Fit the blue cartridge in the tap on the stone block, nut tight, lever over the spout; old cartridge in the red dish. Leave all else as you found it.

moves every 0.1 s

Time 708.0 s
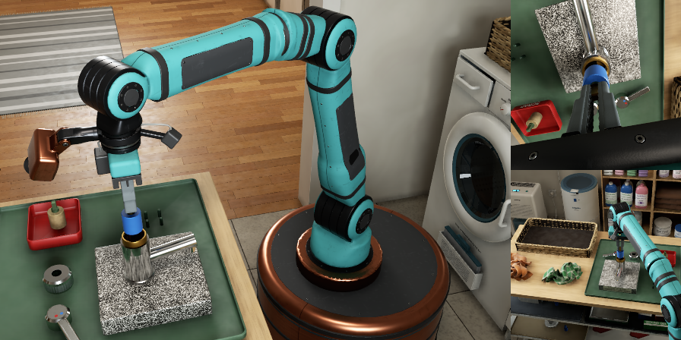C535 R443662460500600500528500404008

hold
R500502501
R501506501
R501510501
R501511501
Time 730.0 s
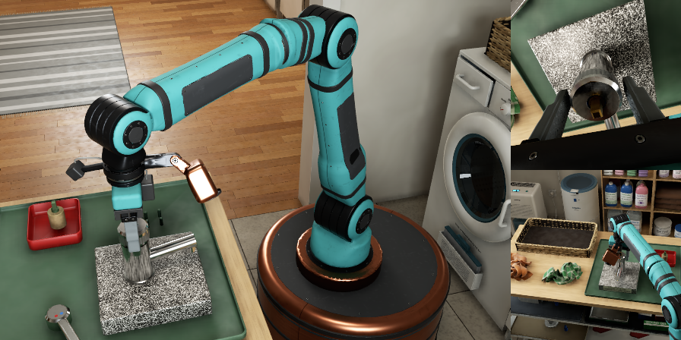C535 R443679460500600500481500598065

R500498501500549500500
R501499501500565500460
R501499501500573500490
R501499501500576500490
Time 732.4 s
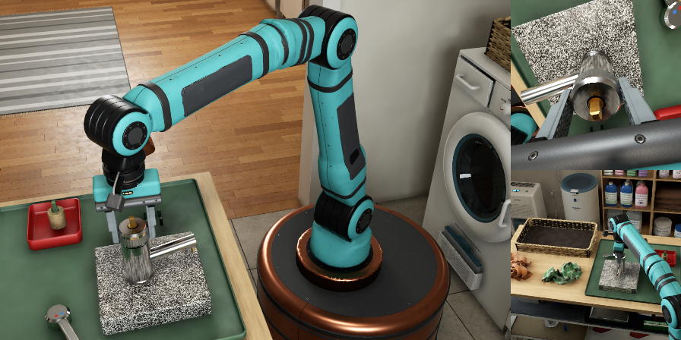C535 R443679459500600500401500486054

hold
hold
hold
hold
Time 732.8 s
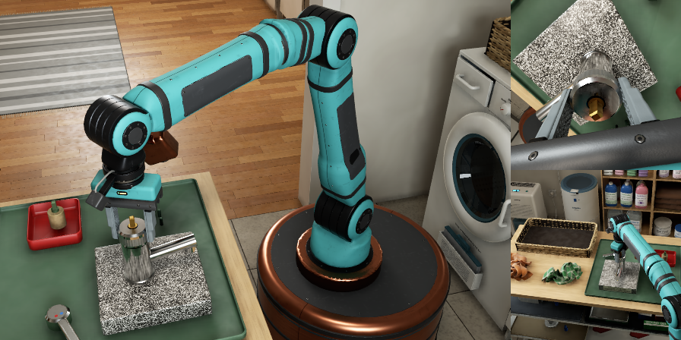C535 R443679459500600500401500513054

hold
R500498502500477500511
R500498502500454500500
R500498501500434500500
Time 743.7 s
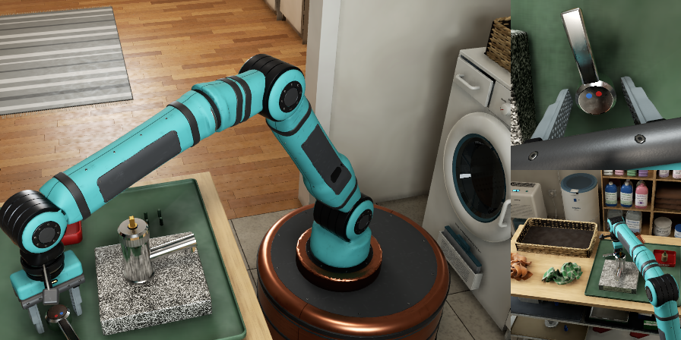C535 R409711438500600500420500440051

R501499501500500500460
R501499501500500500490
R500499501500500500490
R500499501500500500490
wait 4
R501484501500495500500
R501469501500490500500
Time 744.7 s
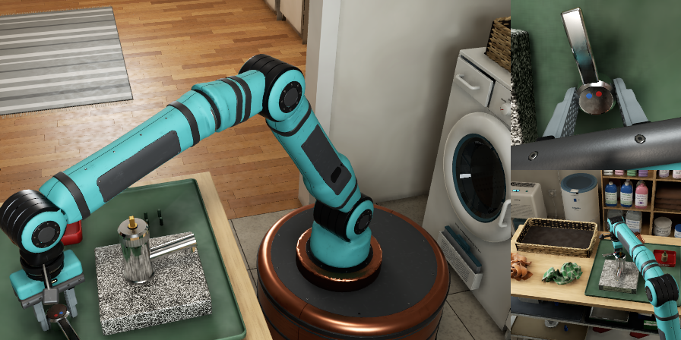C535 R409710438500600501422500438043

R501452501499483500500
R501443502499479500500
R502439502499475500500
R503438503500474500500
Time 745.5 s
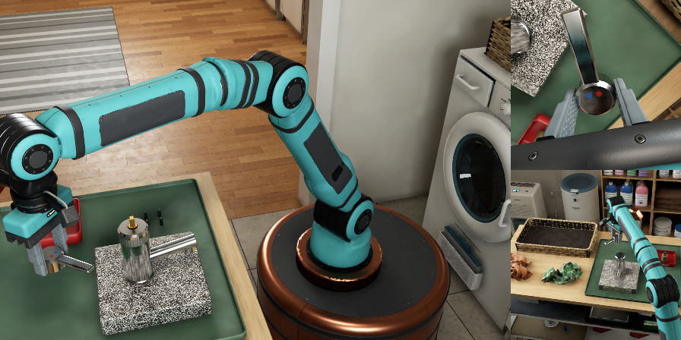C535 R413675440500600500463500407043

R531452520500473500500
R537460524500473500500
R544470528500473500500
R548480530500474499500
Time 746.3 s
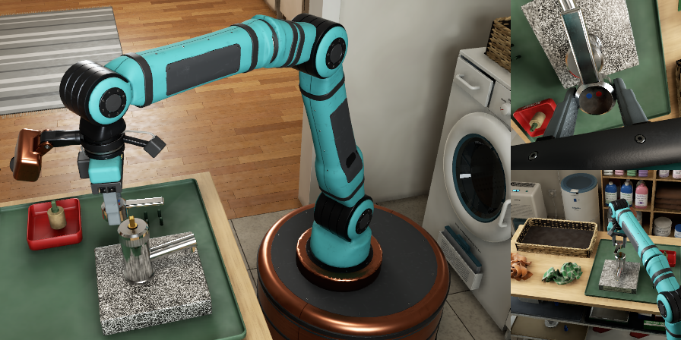C535 R439663457500600500519500402043

R524509516500486500500
hold
hold
hold
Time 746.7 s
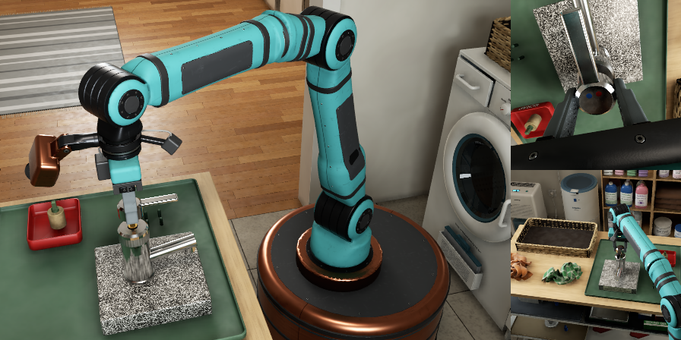C535 R443665460500600501528500404043

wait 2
R501502501499501500500
R500506501
R500509501
R500510501
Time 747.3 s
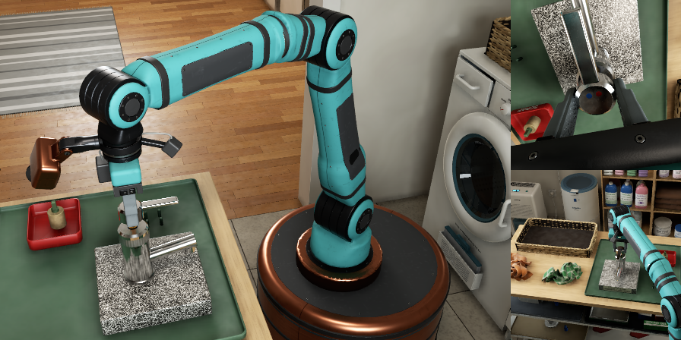C535 R443667460500600500527500404043

R501510501
R501511501
hold
hold
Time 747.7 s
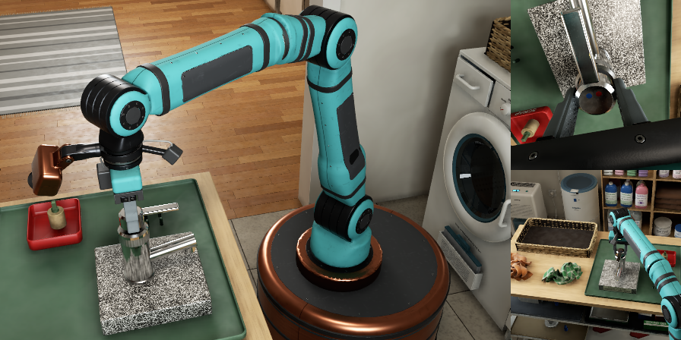C535 R443670460500600500527500404043

hold
R500498501
hold
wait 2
R501499501500500500523
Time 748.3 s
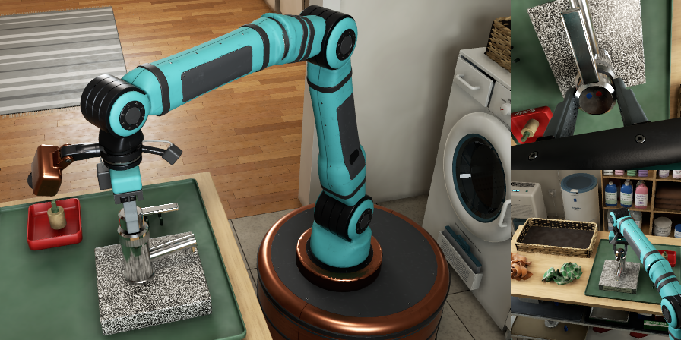C535 R443670460500600500527500404043

hold
hold
hold
R500498501
R500490501
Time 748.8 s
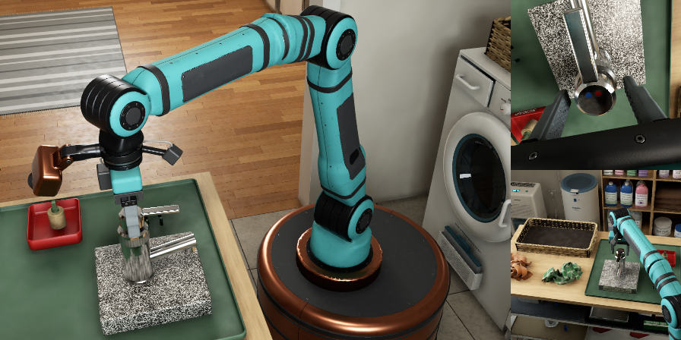C535 R443670460500600500527500404066

R501480501
R502465501
R504453502
R511448504
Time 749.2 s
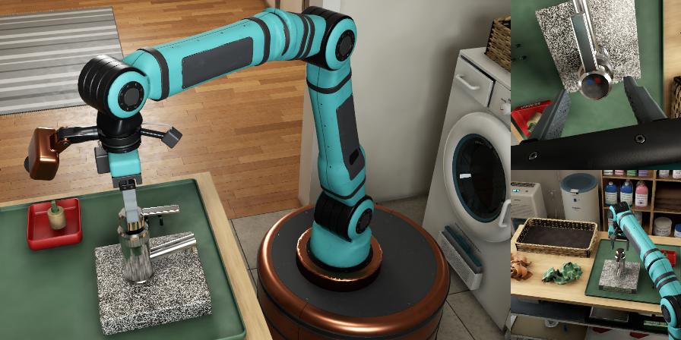C535 R444660460500600500527500404066

R519449507
R524457508
R523467507
R516479505
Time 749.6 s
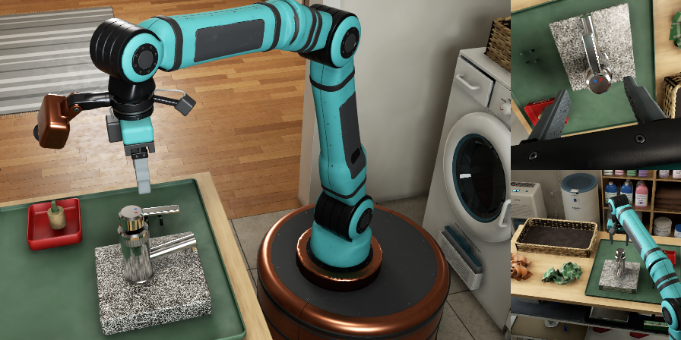C535 R450647462500600500527500404066

hold
hold
R501498502
hold
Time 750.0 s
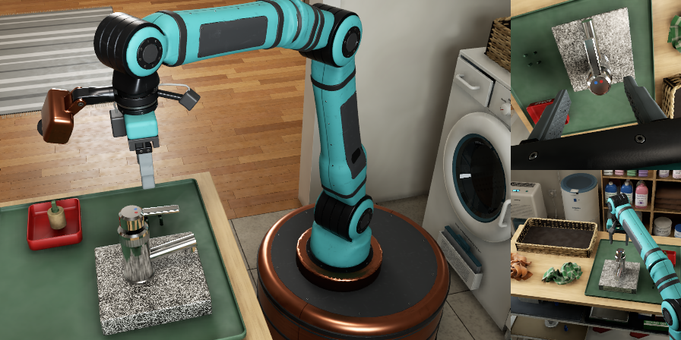C535 R451645462500600500527500404066

hold
hold
hold
hold
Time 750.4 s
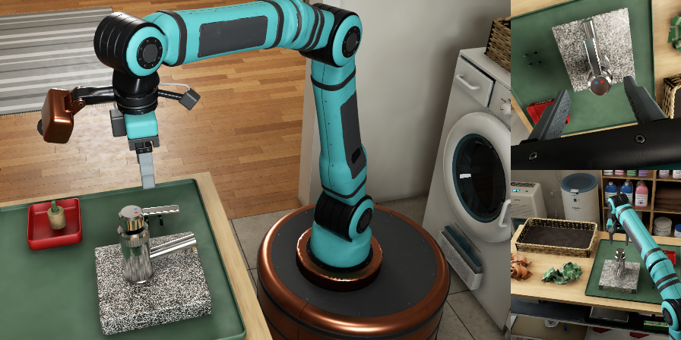C535 R451645462500600500527500404066

hold
hold
hold
hold
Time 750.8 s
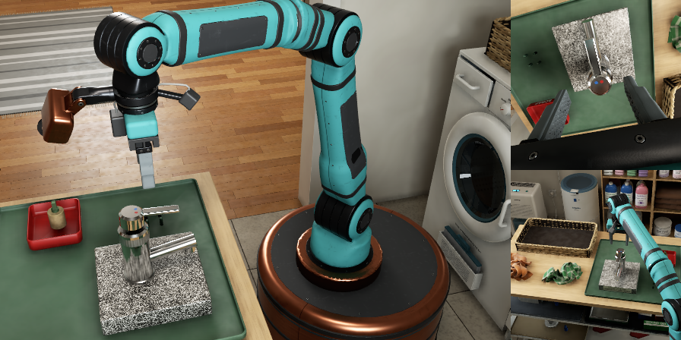C535 R451645462500600500527500404066

done
